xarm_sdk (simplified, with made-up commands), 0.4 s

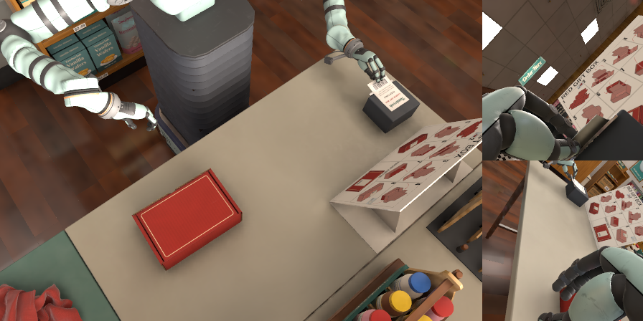R 311 -390 186, 0 0 -100, 57 82 0, 26, tips 13 20 105, 18 59 105, 3 58 105. L 563 299 87, 86 -5 -50, -50 3 -87, 0, tips 13 -34 105, 18 -46 105, 4 -46 105. Base. Camera 912 -542 1123, -34 28 -90, 62 78 1
right.set_servo_cartesian([311.3, -390.2, 186.3, -180.0, -0.1, 145.2])
right.set_gripper_position(273)
right.move_thumb(12.7, 20.1, 104.7)
right.move_index(17.9, 58.9, 105.5)
right.move_middle(3.4, 58.4, 105.1)
left.set_servo_cartesian([563.3, 298.9, 86.9, -120.0, 0.1, -93.6])
left.set_gripper_position(0)
left.move_thumb(12.8, -33.8, 104.8)
left.move_index(17.8, -45.8, 105.2)
left.move_middle(3.6, -45.8, 105.1)
base.move(0.0, 0.0, 0.0)

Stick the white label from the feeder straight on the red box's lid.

right.set_servo_cartesian([310.1, -390.3, 186.7, -180.1, -0.1, 145.2])
right.set_gripper_position(269)
right.move_thumb(12.8, 20.3, 104.7)
right.move_index(18.1, 58.6, 105.7)
left.set_servo_cartesian([539.6, 300.8, 143.0, -119.9, 0.1, -93.6])
left.move_thumb(13.9, -43.3, 100.4)
left.move_index(16.8, -36.8, 102.2)
left.move_middle(3.6, -39.9, 103.1)
base.move(0.0, 0.1, 0.0)
